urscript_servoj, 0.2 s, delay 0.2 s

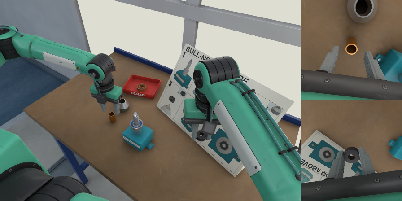R joints -25 95 42 124 102 -101 -160, 407 -444 1014, 0 -1 -100, -31 95 -1, 29. L joints 94 9 -96 98 -87 84 -91, 496 -78 890, 0 0 -100, 0 -100 0, 51. Torso joints 553. Base. Camera 47 -446 1480, 66 28 -70, 37 -93 -2
servoj([-0.4422, 1.6587, 0.7290, 2.1614, 1.7874, -1.7627, -2.7989]) # right
rq_move(188) # right
servoj([1.6328, 0.1532, -1.6728, 1.7164, -1.5246, 1.4712, -1.5834]) # left
rq_move(136) # left
set_torso([0.553])
set_base([0.000, 0.000, 0.0000])

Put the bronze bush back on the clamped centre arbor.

servoj([-0.4425, 1.6597, 0.7291, 2.1610, 1.7879, -1.7623, -2.7989]) # right
rq_move(211) # right
servoj([1.5970, 0.1505, -1.7025, 1.7111, -1.5647, 1.4415, -1.5824]) # left
set_base([0.000, 0.000, -0.0002])
